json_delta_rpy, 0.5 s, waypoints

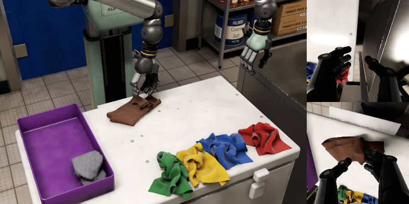R 422 -53 930, 6 -22 -97, -29 93 -23, 30, tips 0 -25 145, 23 23 147, 0 23 147, -23 23 146. L 555 368 1002, 0 1 -100, 0 100 1, 34, tips 0 26 145, 23 -25 147, 0 -25 147, -23 -25 147. Base. Camera 1524 -527 1780, -72 34 -60, 43 90 0

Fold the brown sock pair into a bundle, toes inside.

{"right": {"position": {"x": 4.1, "y": -12.6, "z": 26.3}, "rotation": {"roll": 3.5, "pitch": 1.3, "yaw": 2.7}, "grip": 0.29, "thumb": {"thumb_x": 0.0, "thumb_y": -3.0, "thumb_z": 0.0}, "index": {"index_x": 0.0, "index_y": 3.0, "index_z": 0.0}, "middle": {"middle_x": 0.0, "middle_y": 3.0, "middle_z": 0.0}, "ring": {"ring_x": 0.0, "ring_y": 3.0, "ring_z": 0.0}}, "left": {"position": {"x": 0.2, "y": 0.1, "z": -0.2}, "thumb": {"thumb_x": 0.0, "thumb_y": 0.1, "thumb_z": -0.1}, "index": {"index_x": 0.0, "index_y": 0.0, "index_z": -0.1}, "middle": {"middle_x": 0.0, "middle_y": -0.1, "middle_z": -0.1}, "ring": {"ring_x": 0.0, "ring_y": -0.1, "ring_z": -0.1}}, "base": {"forward": -0.2, "left": 0.0, "turn_left": 0.0}}
